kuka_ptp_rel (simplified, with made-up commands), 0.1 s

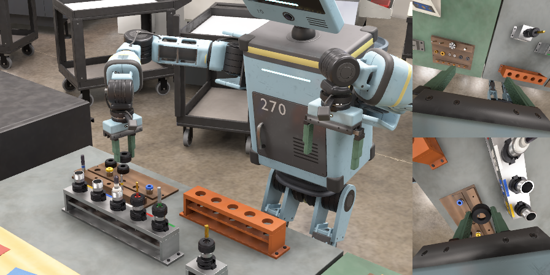R joints 113 60 -108 103 94 -81 -39, 448 -347 181, -1 0 -100, 99 -16 -1, 41. L joints 130 55 -96 89 -73 107 -144, 457 357 401, -1 0 -100, 0 -100 0, 110. Torso joints 505. Base. Camera 1644 998 1021, -70 -59 -40, -65 76 0

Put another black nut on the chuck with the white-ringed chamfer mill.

R: PTP_REL {A1 0.14, A2 -3.36, A3 1.25, A4 -3.70, A5 1.26, A6 -1.31, A7 -4.78}
R: GRIP(31.3)
